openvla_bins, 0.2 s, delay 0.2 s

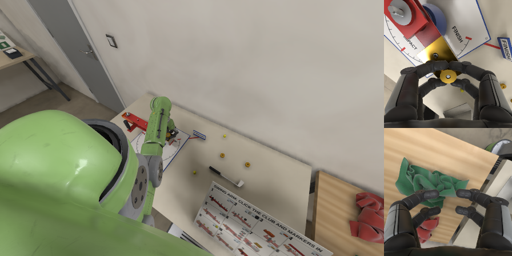R 654 586 378, 0 61 79, -98 -17 13, 28, tips 18 -22 130, 18 22 130, -18 22 130, -18 -22 130. L -141 51 836, 0 61 79, 92 -31 24, 0, tips 18 8 131, 18 -7 132, -18 -8 132, -18 12 131. Base. Camera 853, 0 -61 -79

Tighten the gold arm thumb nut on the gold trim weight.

128 128 128 128 128 128 57 128 128 128 128 128 128 128 128 128 128 128 128 128 128 128 128 174 188 1 128 124 125 128 134 124 128 134 124 128 123 124 128 128 128
